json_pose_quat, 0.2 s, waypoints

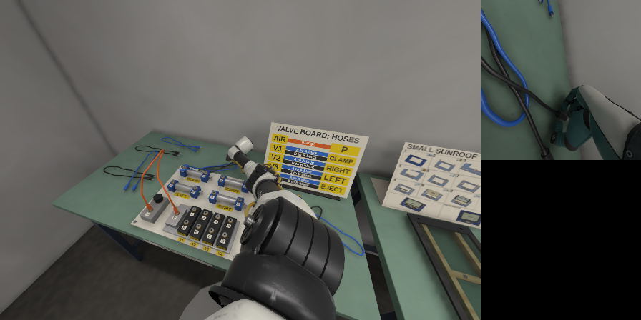R 351 -803 1, -20 -35 -92, 84 -55 2, 14, tips 17 26 106, 17 66 108, 7 44 74, -10 40 66, -21 39 59. Base. Head -64 40. Camera 31 -84 660, 32 -68 -65, -90 -43 1
{"arm": {"position": [0.351, -0.803, 0.001], "rotation": [0.107, 0.863, 0.463, -0.174], "gripper": 0.014, "thumb": [0.017, 0.026, 0.106], "index": [0.017, 0.066, 0.108], "middle": [0.007, 0.044, 0.074], "ring": [-0.010, 0.040, 0.066], "little": [-0.021, 0.039, 0.059]}, "base": [0.000, 0.000, 0.000], "head": [-1.125, 0.706]}

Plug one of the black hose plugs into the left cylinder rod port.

{"arm": {"position": [0.347, -0.802, 0.002], "rotation": [0.105, 0.863, 0.463, -0.174], "gripper": 0.008, "thumb": [0.017, 0.028, 0.105], "index": [0.017, 0.063, 0.107], "middle": [0.007, 0.044, 0.073], "little": [-0.020, 0.039, 0.059]}}
